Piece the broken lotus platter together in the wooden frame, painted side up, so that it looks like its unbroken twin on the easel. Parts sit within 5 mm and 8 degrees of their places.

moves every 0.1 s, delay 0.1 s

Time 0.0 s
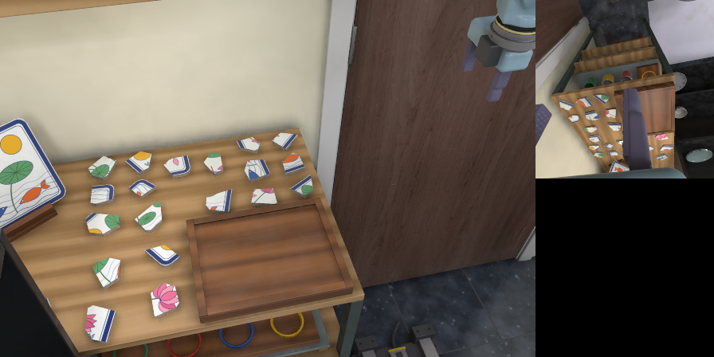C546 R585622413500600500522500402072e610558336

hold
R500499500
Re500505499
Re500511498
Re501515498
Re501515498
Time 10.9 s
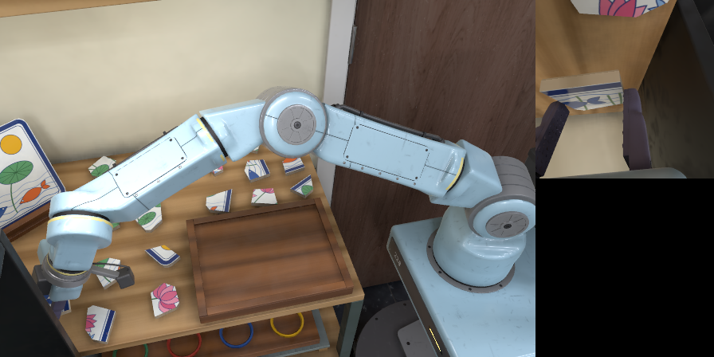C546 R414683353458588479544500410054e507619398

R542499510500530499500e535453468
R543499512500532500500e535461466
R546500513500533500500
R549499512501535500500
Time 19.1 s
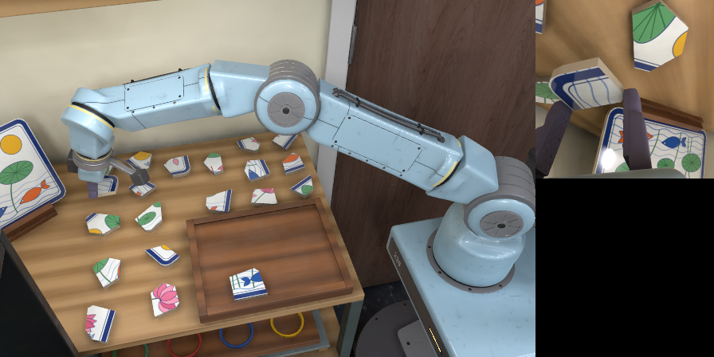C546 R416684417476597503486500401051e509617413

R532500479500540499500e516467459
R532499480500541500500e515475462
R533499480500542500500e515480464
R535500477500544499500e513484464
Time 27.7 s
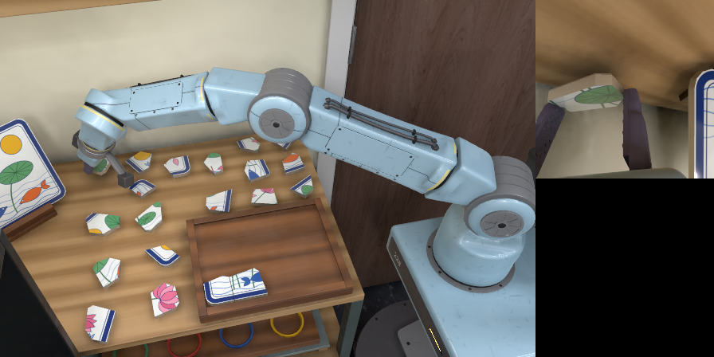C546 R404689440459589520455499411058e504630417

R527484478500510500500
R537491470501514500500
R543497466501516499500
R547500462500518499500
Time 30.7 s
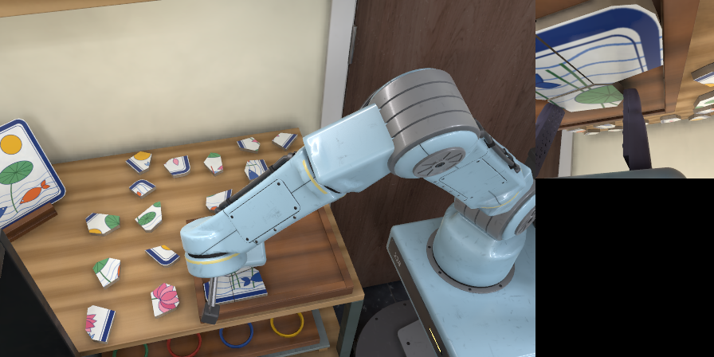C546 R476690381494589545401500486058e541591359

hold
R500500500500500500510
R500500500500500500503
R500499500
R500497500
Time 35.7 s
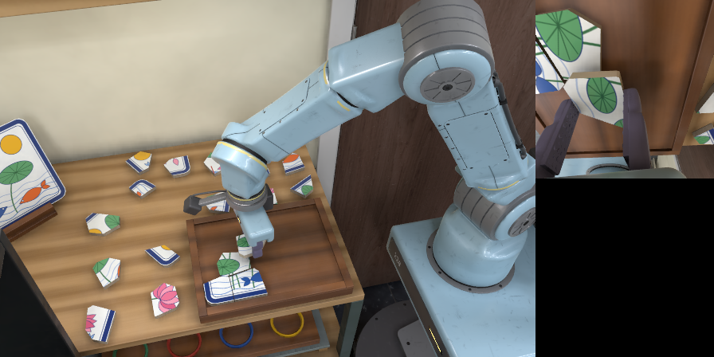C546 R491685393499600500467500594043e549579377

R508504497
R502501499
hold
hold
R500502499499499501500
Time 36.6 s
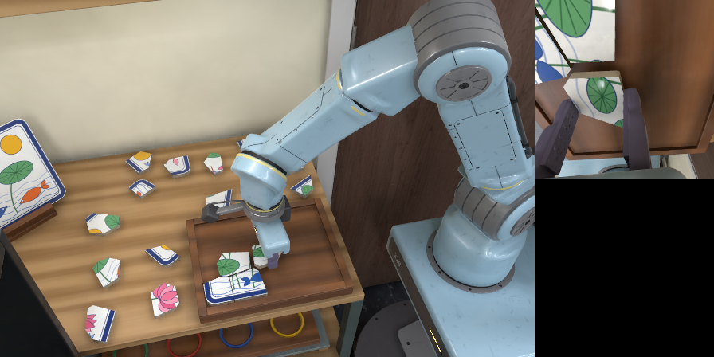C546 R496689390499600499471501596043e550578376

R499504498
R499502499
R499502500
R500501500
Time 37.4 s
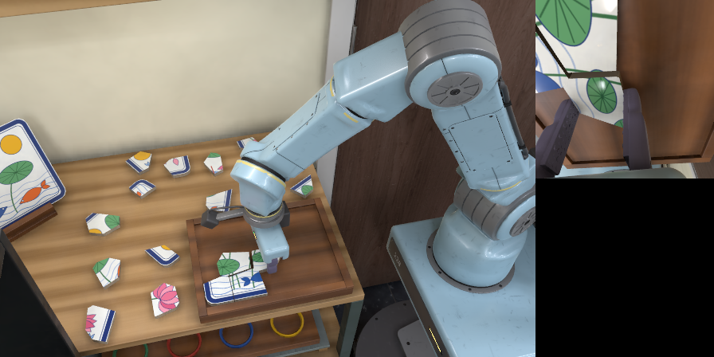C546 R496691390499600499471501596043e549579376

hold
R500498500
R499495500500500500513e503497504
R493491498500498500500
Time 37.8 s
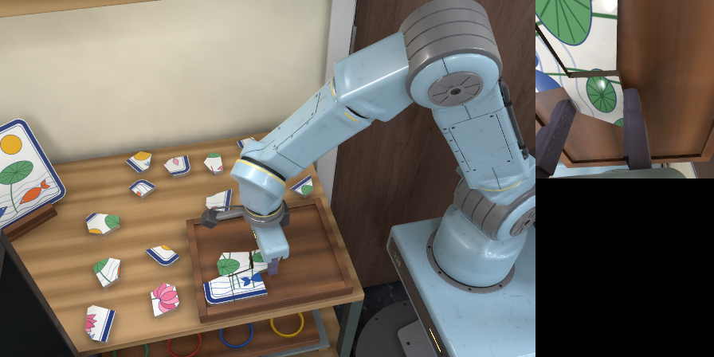C546 R496691390499600499471501596047e549579376

R484488494500495500500
R469489488500491500500
R456491484500487500500
R447496481500484500500
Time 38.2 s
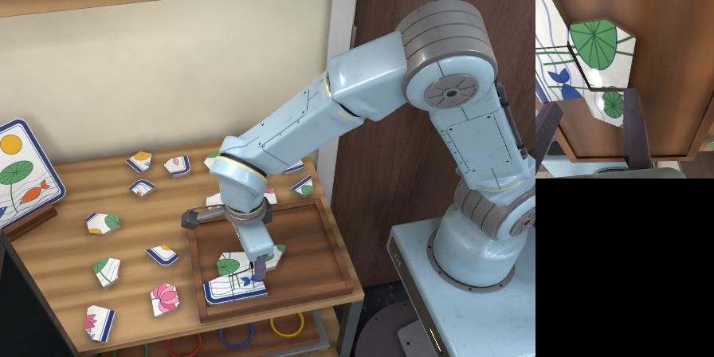C546 R486686386499600499461501592060e547580375

R442499478500482500500
R441502478501482500500
R444504479501484500500
R455510483500487501500
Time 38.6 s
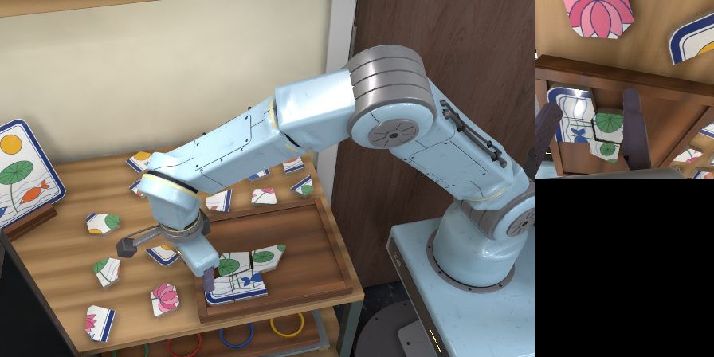C546 R461686377500600500438500579060e533591372

R467516488500490501500
R482516493500494500500
R492513497
R498506499
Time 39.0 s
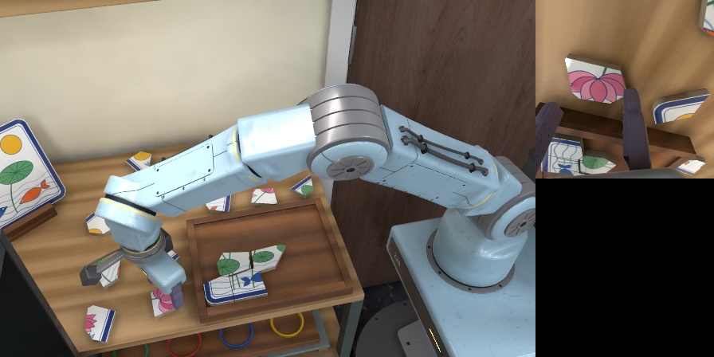C546 R449692372501600500429501570060e522603371

R500502500
hold
R500500500
R500501500
R500505500500499501500
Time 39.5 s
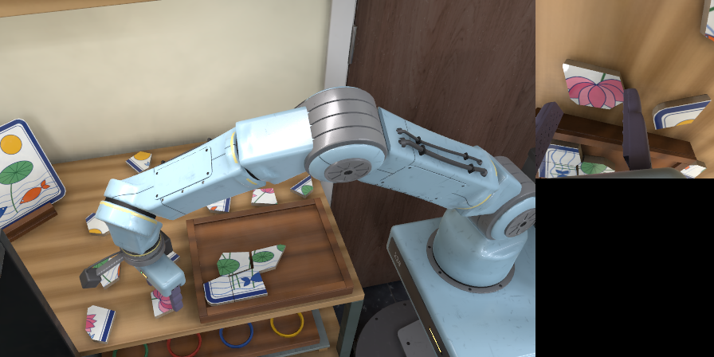C546 R448693372500600500429500570060e521604370

R500508500
R500509500
R500507500
R500504500
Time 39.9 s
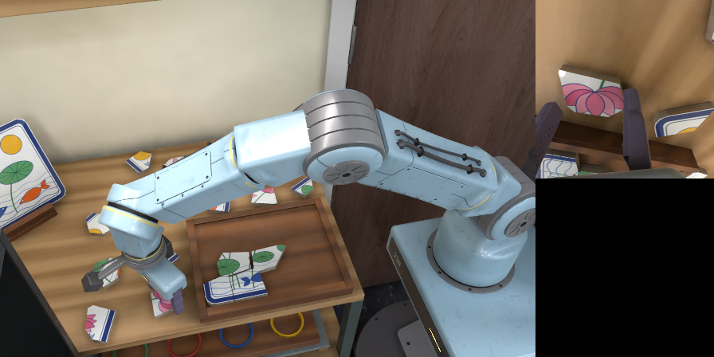C546 R448696372499600500428500570060e520605370

R500501500500500500489
hold
hold
hold
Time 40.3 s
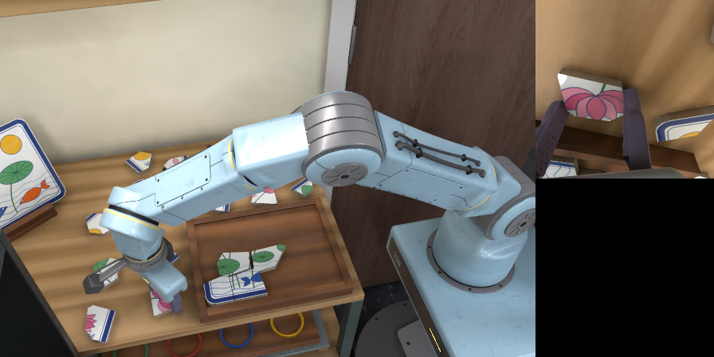C546 R448697372499600500428500570053e520606370

R500499500
R500493500500500500495
R500486501
R502479502499498500500
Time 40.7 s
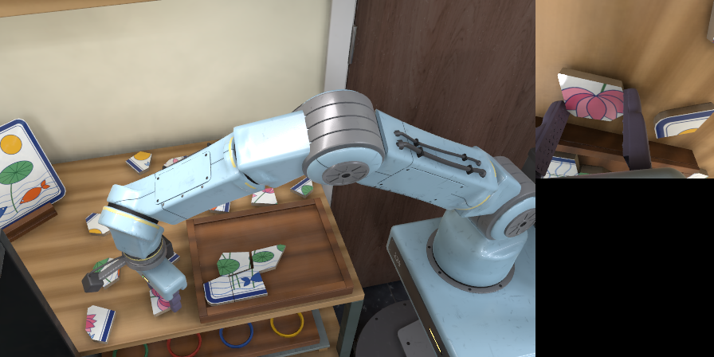C546 R448695372499600500428500570053e520605370

R505475503500494500500
R512479507500485500500
R519486512500475500500
R526493518500466499500e516476524
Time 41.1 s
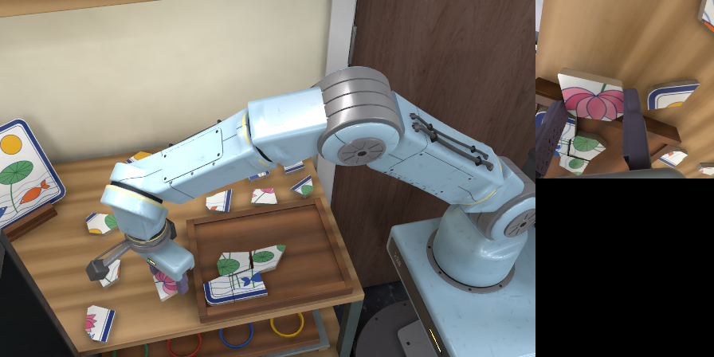C546 R452685375499600499418500557053e525599373

R531497520500459499500
R533499522500456500500
R533500521500455500500
R531503520501458500500
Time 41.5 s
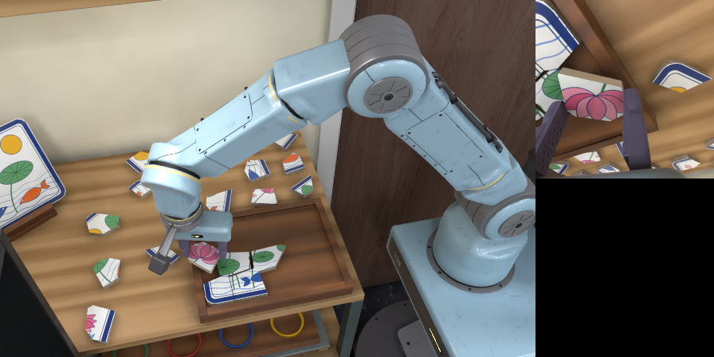C546 R466684383499600499400499498053e533589384

R527505517501464500500
R520506512500474499500
R512506507500485499500
R505504504500493500500
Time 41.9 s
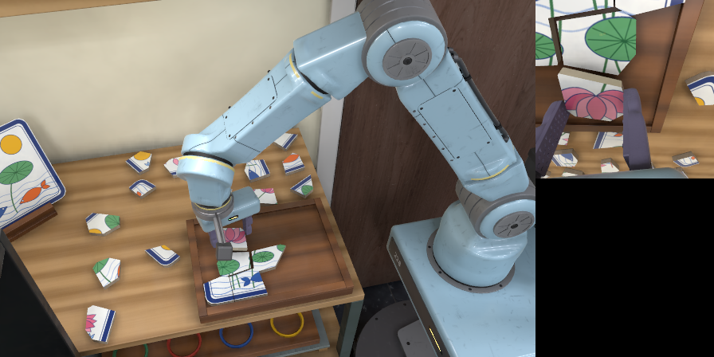C546 R476686390500600499412499452053e538583392

hold
hold
hold
R499501500
R499503500
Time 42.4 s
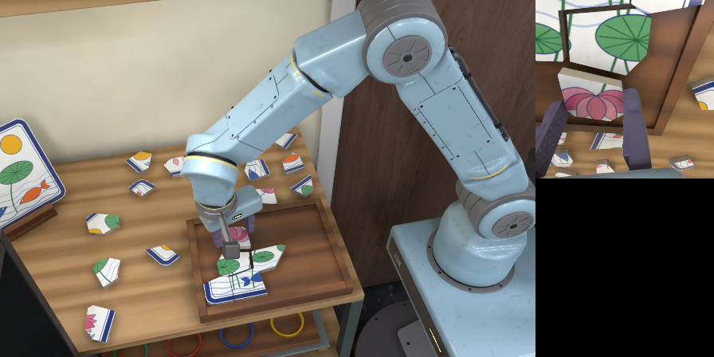C546 R477687390500600499414499449053e539583393

R500506500
R501508500
R501507500
R501505499
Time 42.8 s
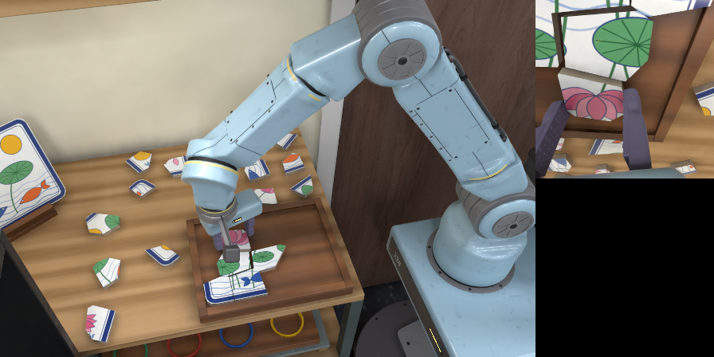C546 R477690390500600499414499449053e537584393

R501503499
R501502499
hold
hold
hold
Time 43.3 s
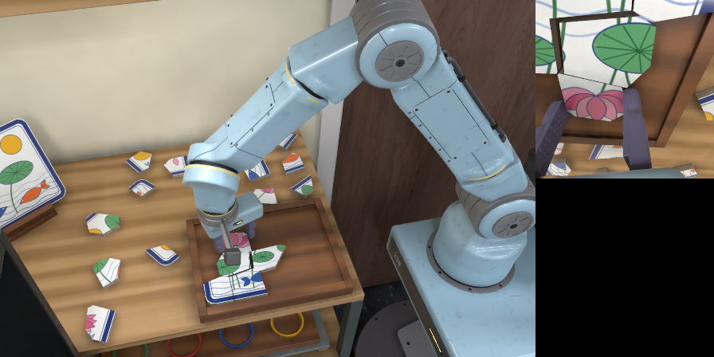C546 R477691390500600499414499449053e537584393

R500500500500500499510
R500500500500500499504
R500499500
R500497500
R501493503500501501500
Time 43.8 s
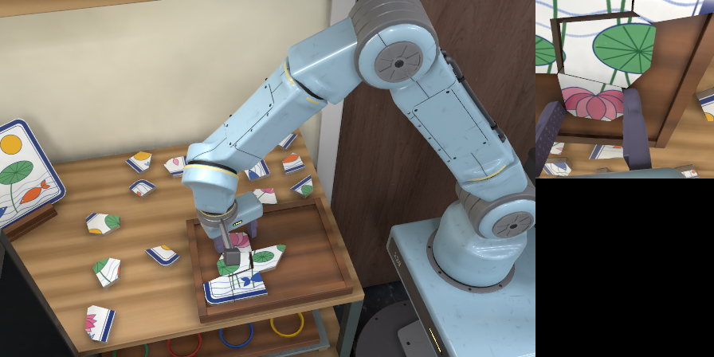C546 R477691390500600499414500449057e537584393

R503490510500503501500
R508489521500506500500
R513490535500510499500
R517494545500513500500
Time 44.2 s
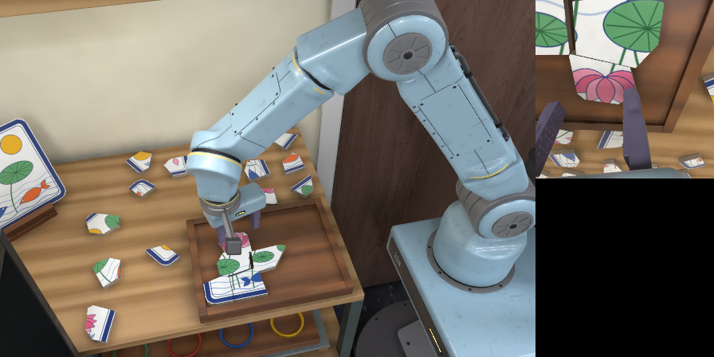C546 R479687395500600499411499454057e540582394

R519500551500515500500
R517507548501514500500
R513513537500510500500
R509516523500506500500
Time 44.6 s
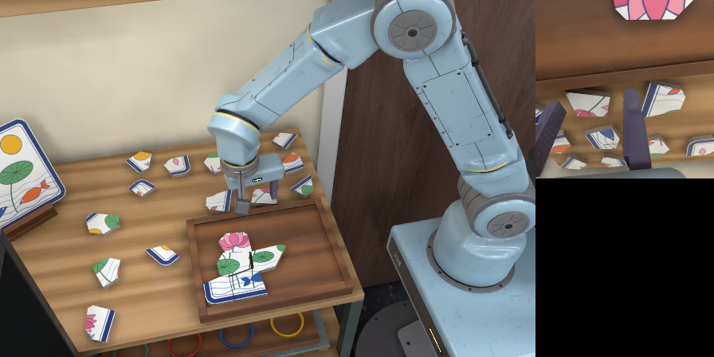C546 R486687415500600499404499473057e544579402

R504514510500503500500
R502510503
hold
hold
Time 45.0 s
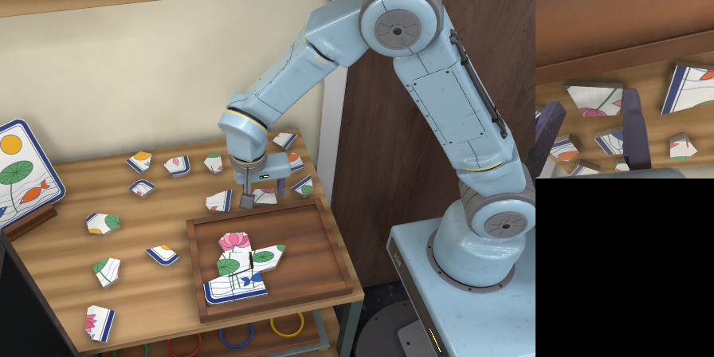C546 R489693422499600499402499479057e541581405

hold
R499504499501500499500
R499508499
R499508500
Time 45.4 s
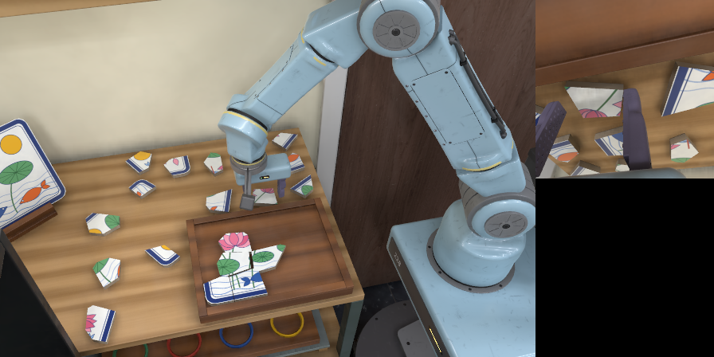C546 R489694422500600500402500479057e540582405

R500506501
R500504500
hold
hold
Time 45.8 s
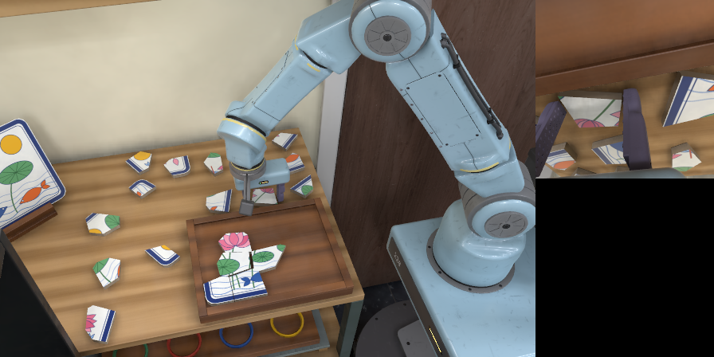C546 R489696421500600500402500479057e538583405

R500500500500500500490
hold
hold
hold
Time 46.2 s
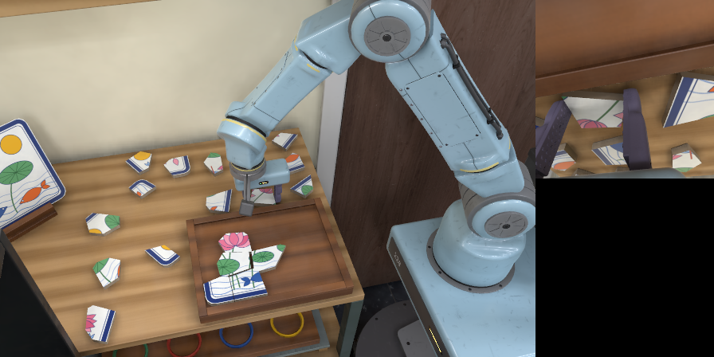C546 R489697421500600500402500479051e538583405

R500499500
R500494500500500500495
R500487500
R500481498
R500477494500498500500
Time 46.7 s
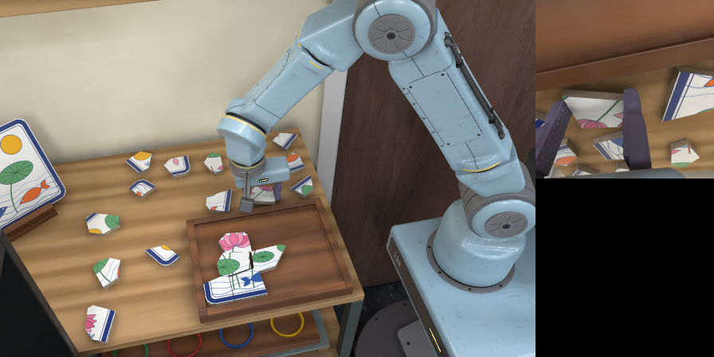C546 R489694421500600500402500479050e540582405

R501478483500495500500
R503483471500491500500
R504492458500487500500e512493488
R504498451500485500500
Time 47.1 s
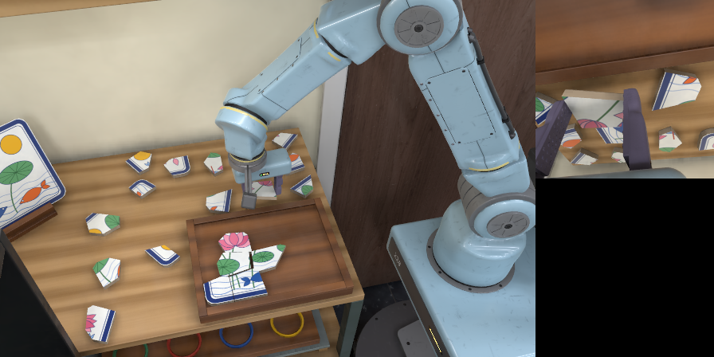C546 R489685414500600500404500472050e547577401

R504503452500485500500
R504505456499487500500
R502506468499490500500
R501506482500494500500
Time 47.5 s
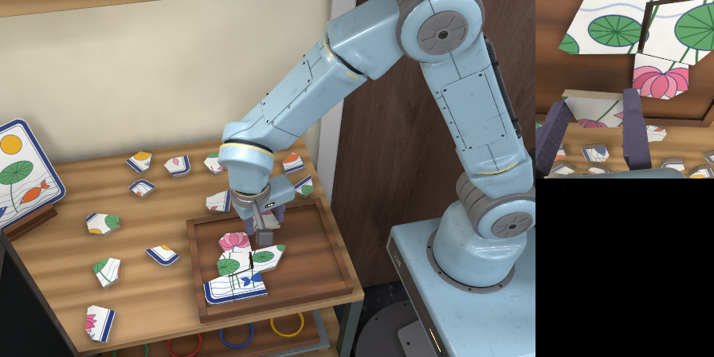C546 R491686392500600500413500450050e548577393

R501504492
hold
hold
hold
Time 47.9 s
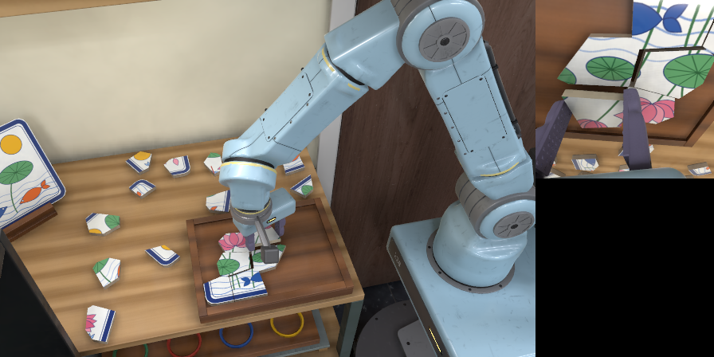C546 R491687388500600500415500447050e548577392

hold
R500501500500499500500
R501503500500498500500
R501505500500498500500
R500507500
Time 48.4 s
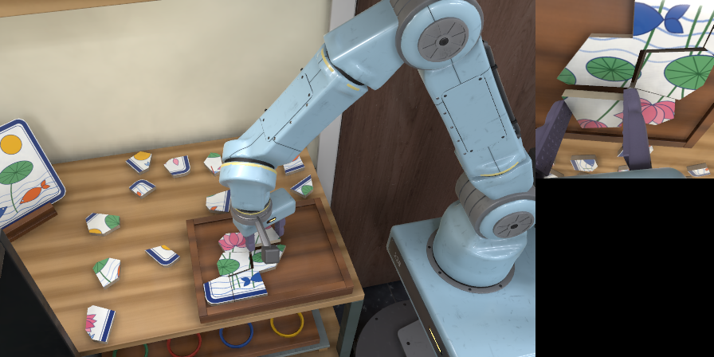C546 R492688389500600500416500446050e547577393

R499505499
R499502498
R500500499498500503500
R500501500496500506500
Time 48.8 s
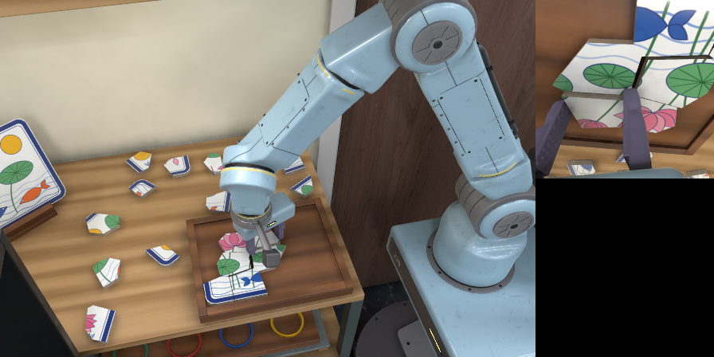C546 R491690388500600500417500445050e546578392

R500500500497500505500
hold
hold
hold
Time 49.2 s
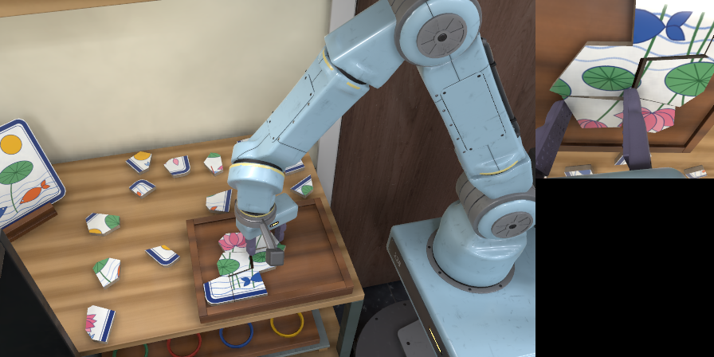C546 R491690388494600496417493445050e547577394

R500500500500500500510
R500500500500500500504
hold
R499498500
R499495501500499500508
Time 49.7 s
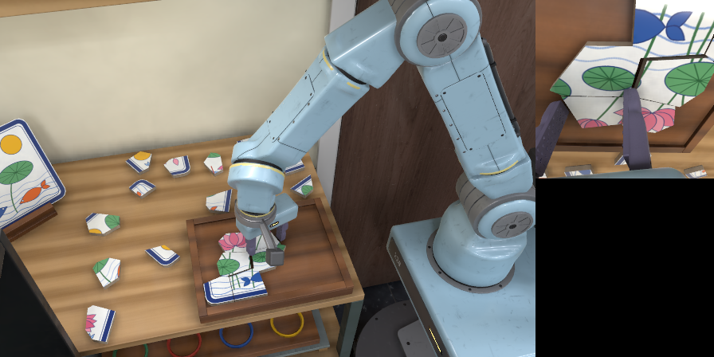C546 R491690388494600496417493445054e547577394

R500493506500495500500
R500492513500490499500
R500492525501481499500
R501493536501471499500
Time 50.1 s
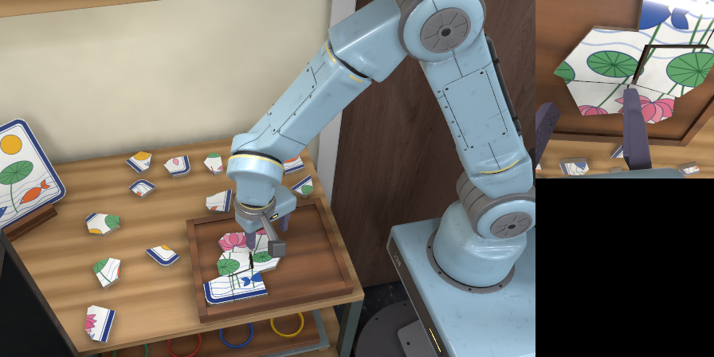C546 R491687391495600496421493439062e549576396

R502496545501465499500
R502499549502461499500
R502500551502458499500
R502500553502457499500
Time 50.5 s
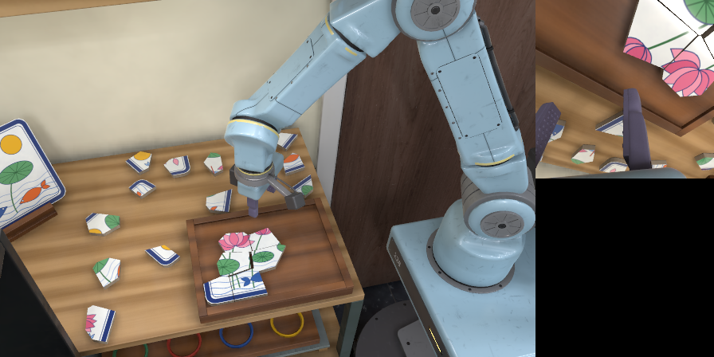C546 R492685409498600496461496408062e550576408

R502503551502459500500
R502506548502461501500
R501510539502469501500
R501515528501478500500
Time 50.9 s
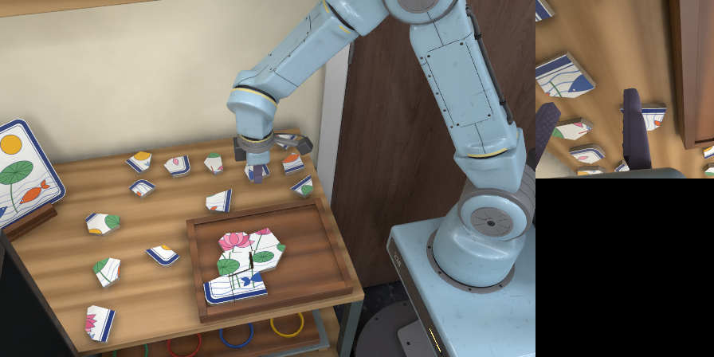C546 R493687431500600499522499402062e550579422

R500515515501487500500
R500511506
R500506500500499500500
R500503500500500500500
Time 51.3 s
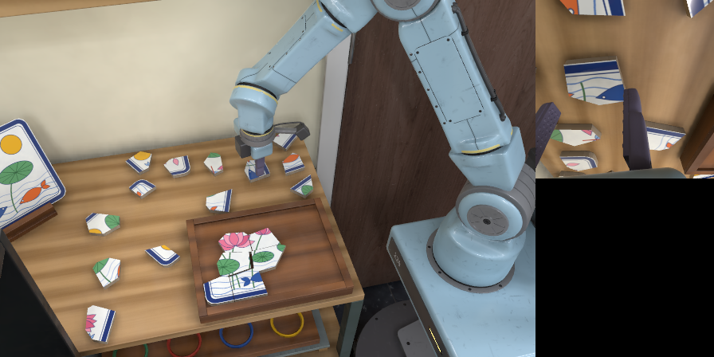C546 R493692440500600500543500409062e548582428

hold
hold
R500504499
R500508499
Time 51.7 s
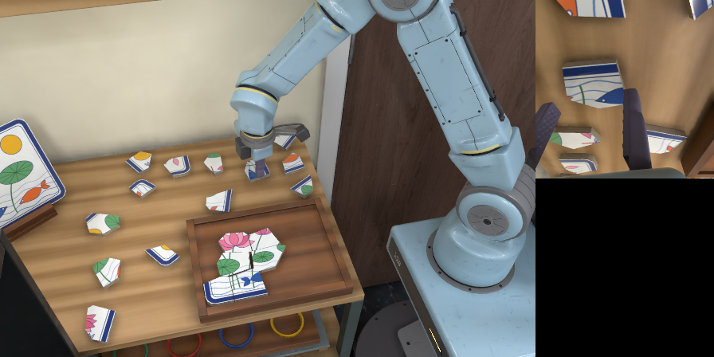C546 R493693440500600500543500410062e548582428

R500508499
R500506499
R500504500
R500502500500500500489
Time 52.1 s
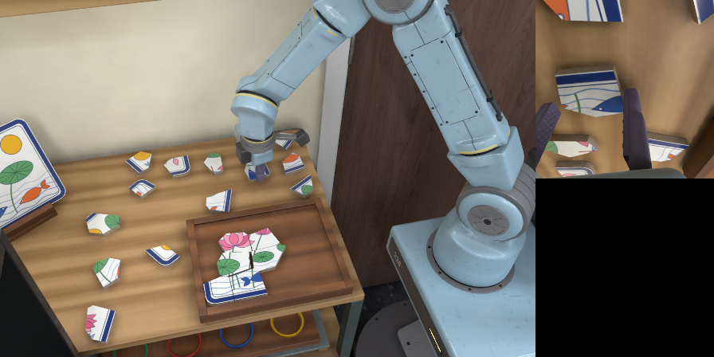C546 R493696439500600500542500409062e546583429

hold
hold
hold
R500498500
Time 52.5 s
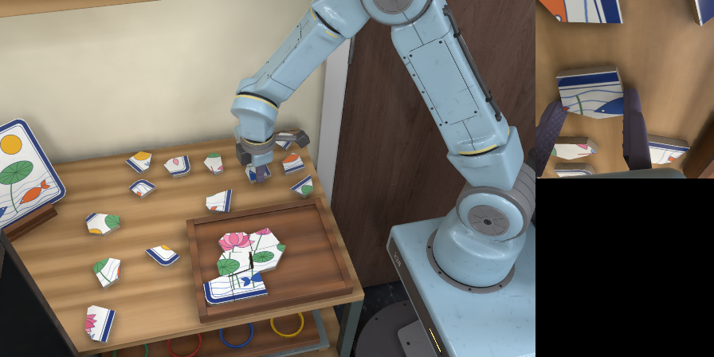C546 R493697439500600500542500409055e546584429

R500493500500500500495
R500486500
R500479497500503500500
R500474490500507500500
